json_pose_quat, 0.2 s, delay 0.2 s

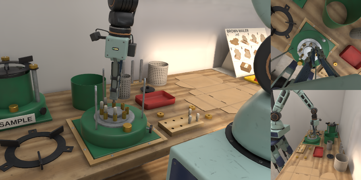R 467 89 119, 3 6 -100, 80 -60 -1, 9. Base. Camera -112 361 398, 79 -48 -39, -50 -87 5
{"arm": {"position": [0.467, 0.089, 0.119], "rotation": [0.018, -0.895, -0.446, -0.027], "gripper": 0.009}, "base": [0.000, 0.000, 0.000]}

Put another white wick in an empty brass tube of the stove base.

{"arm": {"position": [0.467, 0.088, 0.110], "rotation": [0.017, -0.895, -0.445, -0.026], "gripper": 0.019}}
